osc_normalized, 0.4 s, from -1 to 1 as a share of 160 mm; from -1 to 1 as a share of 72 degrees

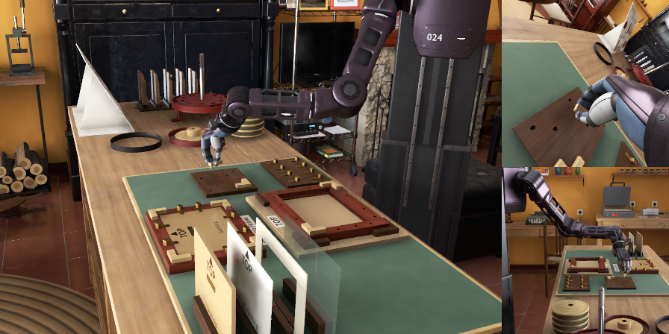R 293 -564 81, 0 0 -100, -58 -81 0, 9, tips 12 27 104, 20 49 106, 6 50 105, -8 36 47, -18 35 43. Base. Camera 1566 -136 568, -91 -23 -35, -25 97 2

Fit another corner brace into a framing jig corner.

[0.088, 0.239, 0.013, -0.002, -0.002, 0.430, 1.00, 0.000, 0.000, 0.000, 0.000, 0.000, 0.000, 0.000, 0.000, 0.000, 0.000, 0.000, 0.000, 0.000, 0.000, 0.000, 0.000, 0.000, 0.000]
